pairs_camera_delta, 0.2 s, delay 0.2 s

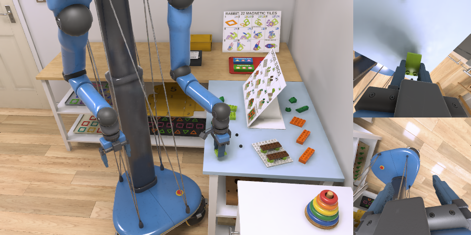R -255 175 1270, 5 80 60, -83 37 -42, 94. L 194 155 1348, 5 80 60, 30 56 -77, 31. Base. Camera 1756, -5 -80 -60

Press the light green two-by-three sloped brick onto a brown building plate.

R: position x=+0 y=+0 z=+0 | L: position x=+49 y=-9 z=-12 rotation rx=+1.1 ry=+14.2 rz=+10.6 grip=-31 | base forward=+0 left=+0 turn_left=+0.0
